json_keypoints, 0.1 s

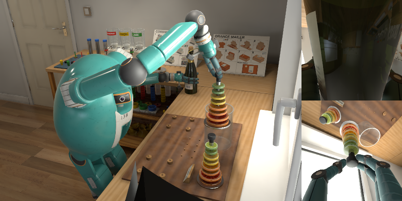R 573 -22 435, 35 20 -92, -48 88 1, 21, tips 0 -20 145, 12 17 146, -12 19 146. L 324 700 111, 97 23 -1, -23 97 1, 111, tips 0 64 146, 12 -64 147, -12 -63 147. Base. Camera 743 -1146 880, -34 83 -44, 93 35 -6
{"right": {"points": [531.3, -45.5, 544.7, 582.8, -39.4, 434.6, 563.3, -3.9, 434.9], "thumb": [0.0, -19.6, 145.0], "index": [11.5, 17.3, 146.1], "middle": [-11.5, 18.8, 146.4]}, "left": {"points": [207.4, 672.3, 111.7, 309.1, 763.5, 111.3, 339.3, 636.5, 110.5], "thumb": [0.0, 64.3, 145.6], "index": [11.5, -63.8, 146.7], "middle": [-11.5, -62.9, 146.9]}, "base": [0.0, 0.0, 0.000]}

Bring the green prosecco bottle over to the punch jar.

{"right": {"points": [527.5, -15.1, 563.6, 575.8, -2.4, 453.7, 563.5, 20.0, 453.9], "thumb": [0.0, 5.9, 133.0], "index": [11.5, -2.5, 137.9], "middle": [-11.5, -2.2, 137.3]}, "left": {"points": [207.4, 672.3, 111.7, 310.2, 759.0, 111.3, 338.2, 641.0, 110.6], "thumb": [0.0, 58.9, 145.6], "index": [11.5, -59.3, 146.7], "middle": [-11.5, -59.2, 146.9]}, "base": [-0.1, 0.0, 0.000]}
